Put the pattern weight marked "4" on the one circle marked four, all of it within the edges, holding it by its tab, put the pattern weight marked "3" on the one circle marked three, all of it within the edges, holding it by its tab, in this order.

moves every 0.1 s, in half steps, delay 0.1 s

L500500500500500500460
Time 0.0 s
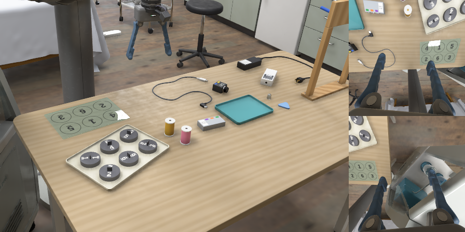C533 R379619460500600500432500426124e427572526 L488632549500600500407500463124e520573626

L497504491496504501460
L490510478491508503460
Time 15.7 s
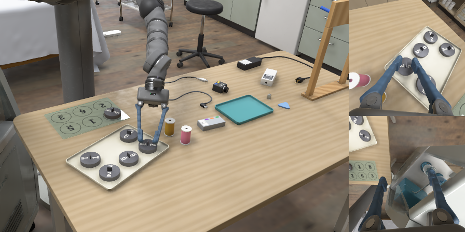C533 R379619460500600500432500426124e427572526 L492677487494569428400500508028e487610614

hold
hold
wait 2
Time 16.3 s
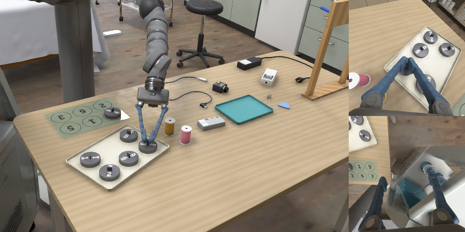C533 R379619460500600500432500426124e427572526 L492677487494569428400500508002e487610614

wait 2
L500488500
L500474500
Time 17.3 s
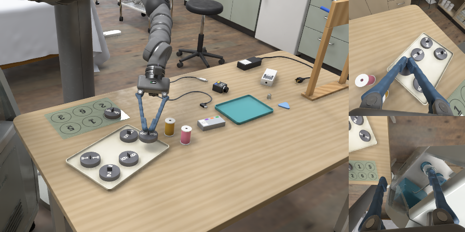C533 R379619460500600500432500426124e427572526 L492666487494570428400500508002e492609616

L500496500
hold
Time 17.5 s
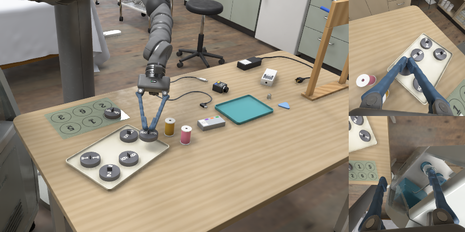C533 R379619460500600500432500426124e427572526 L492666487494569428400500508002e493609617

hold
L488498505
L473498512
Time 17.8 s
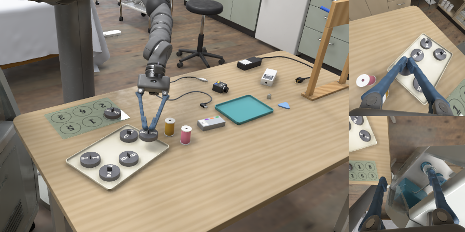C533 R379619460500600500432500426124e427572526 L492666487494569428400500508002e493609617

L445498527
L420498540e516536536
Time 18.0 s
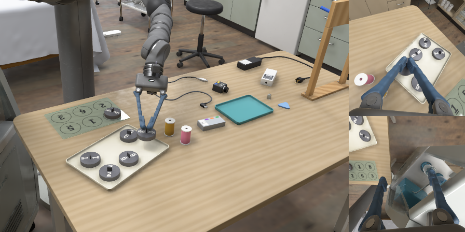C533 R379619460500600500432500426124e427572526 L489666488495570428400500508002e493609617

L400498552e512544542
L386498556e501546538
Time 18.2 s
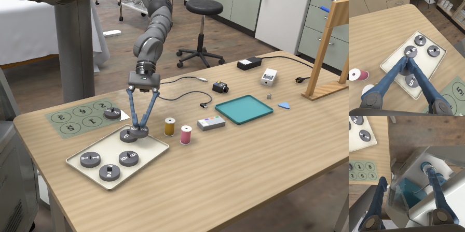C533 R379619460500600500432500426124e427572526 L482666492495569428400500507002e494613621

L381498559
L378498560
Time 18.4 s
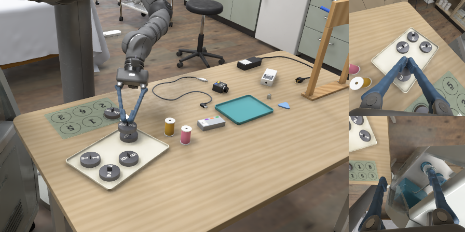C533 R379619460500600500432500426124e427572526 L472665497495569428400500507002e495617624

L378498560
L378498560
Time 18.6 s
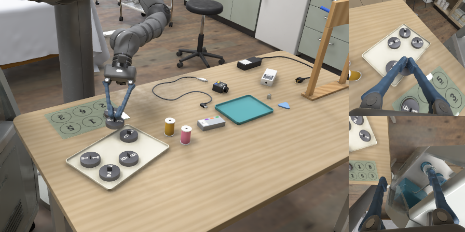C533 R379619460500600500432500426124e427572526 L462665502495569428400500507002e493621627

L378498560
L378498560e453542517
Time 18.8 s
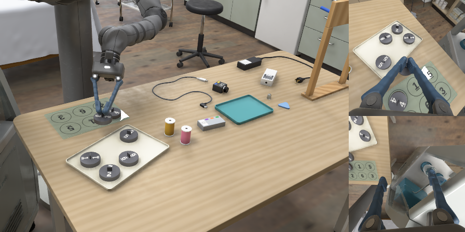C533 R379619460500600500432500426124e427572526 L451665507495569428400500508002e490626629

L378498560e449538515
L379498558
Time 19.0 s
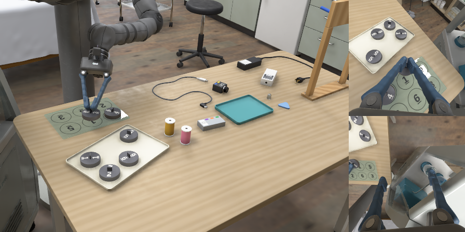C533 R379619460500600500432500426124e427572526 L441665512495569428400500507002e486630631

L381502557
L391506554
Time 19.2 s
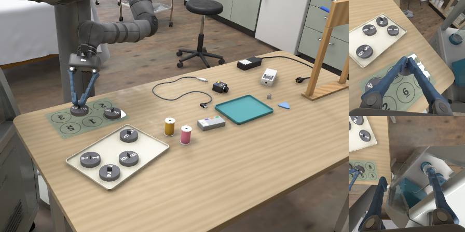C533 R379619460500600500432500426124e427572526 L430665517495569428400500508002e481633632

L411522543500502500500
L437536533e466520514
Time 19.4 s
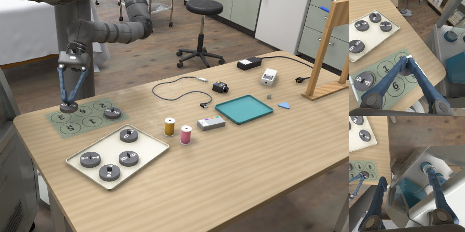C533 R379619460500600500432500426124e427572526 L421666522495569428400500508002e475636634

L462542520e484512510
L482534511
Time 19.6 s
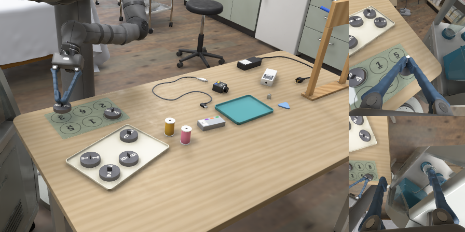C533 R379619460500600500432500426124e427572526 L416669524495569428400500508002e471639635

L492520504
hold
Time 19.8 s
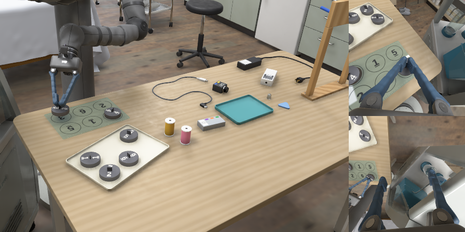C533 R379619460500600500432500426124e427572526 L414672525494569428400500508002e470639636

hold
hold
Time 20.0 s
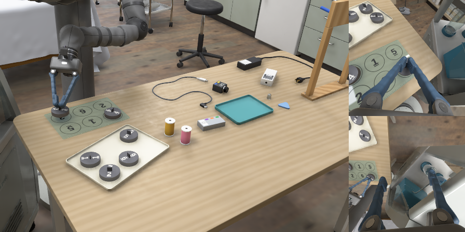C533 R379619460500600500432500426124e427572526 L414673525494569428400500508002e470639636

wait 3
L501504503
L501512503
L501518503
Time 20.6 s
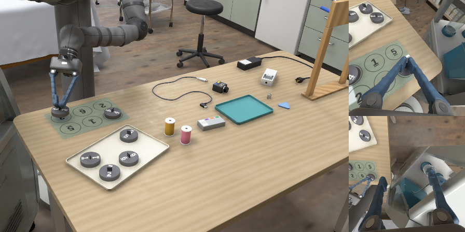C533 R379619460500600500432500426124e427572526 L414673525494569428400500508002e470639636

L502518501
L500516500
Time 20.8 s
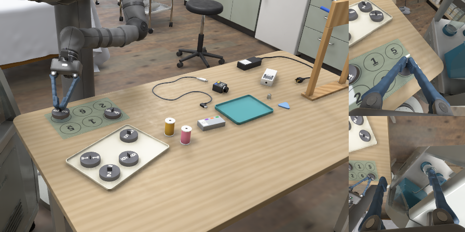C533 R379619460500600500432500426124e427572526 L414675525494569428400500508002e470640636

L500514500500500500510
L499508502500500500508
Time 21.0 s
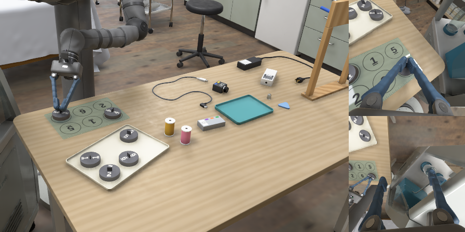C533 R379619460500600500432500426124e427572526 L414677525494569428400500508002e470640637

hold
hold
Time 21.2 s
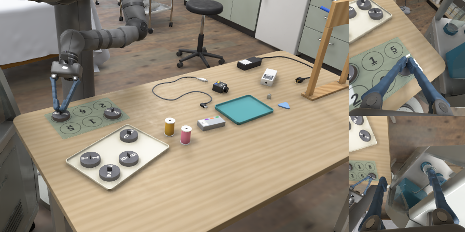C533 R379619460500600500432500426124e427572526 L414677525494569428400500508002e470640637

L500500500
hold
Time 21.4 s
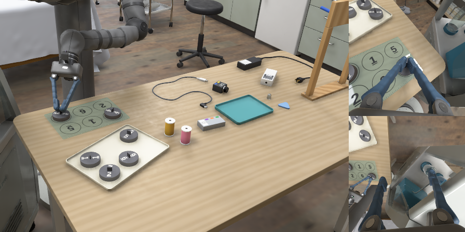C533 R379619460500600500432500426124e427572526 L414677526494569428400500508002e470640637

hold
hold
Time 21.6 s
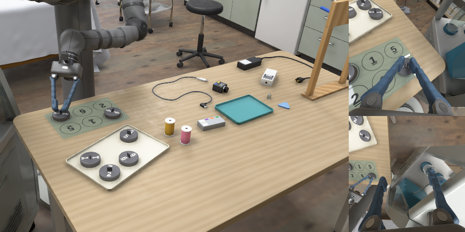C533 R379619460500600500432500426124e427572526 L414677525494569428400500508014e470640637

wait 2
L500486500
L501466503500500500540
L503430511500500500540e506496495
